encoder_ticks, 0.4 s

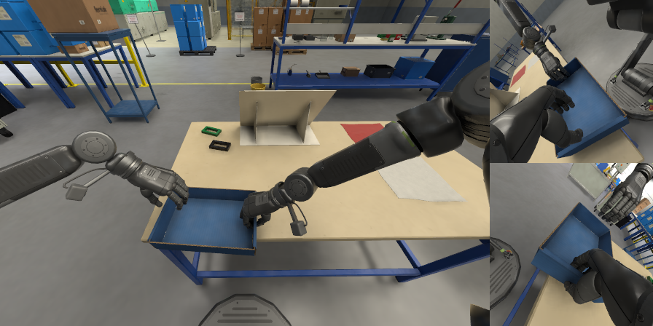R joints 123 22 -144 119 135 -6 -42, 363 -32 26, 0 0 -100, 7 100 0, 3, tips 16 39 122, 25 56 124, 5 57 123, -12 58 121, -28 59 109. L joints 84 69 -79 113 116 -70 -55, 380 222 111, 0 0 -100, 8 100 0, 47, tips 15 -17 124, 21 -78 125, 4 -79 125, -12 -79 122, -27 -82 109. Torso joints 239. Base. Head 0 39. Camera 122 1 531, 72 0 -70, 0 -100 0
3447,2298,406,3397,3583,1984,1574,3,16,39,122,25,56,124,5,57,123,-12,58,121,-28,59,109,3007,2828,1154,3337,3372,1254,1423,47,15,-17,124,21,-78,125,4,-79,125,-12,-79,122,-27,-82,109,239,0,0,2048,2048,2492

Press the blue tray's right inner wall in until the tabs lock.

3446,2296,405,3396,3583,1985,1574,0,21,73,102,20,39,116,5,51,120,-12,55,119,-28,58,109,2939,2861,1142,3293,3367,1275,1316,43,15,-19,124,21,-76,125,4,-75,125,-12,-76,122,-27,-79,109,239,0,0,2048,2048,2492
